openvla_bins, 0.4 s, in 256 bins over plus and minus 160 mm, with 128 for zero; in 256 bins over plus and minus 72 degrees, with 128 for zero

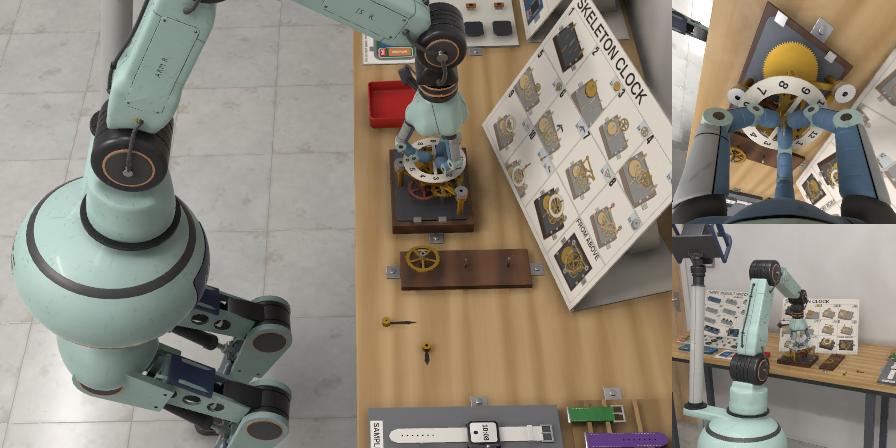R 158 -101 1736, 4 66 75, 100 -3 -3, 9, tips 0 -13 132, 10 7 133, -10 7 133. Base. Camera 1315, -4 -66 -75

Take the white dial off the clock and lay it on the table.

128 113 114 128 128 128 0 128 128 128 128 128 128 128 128 128 128 128 128
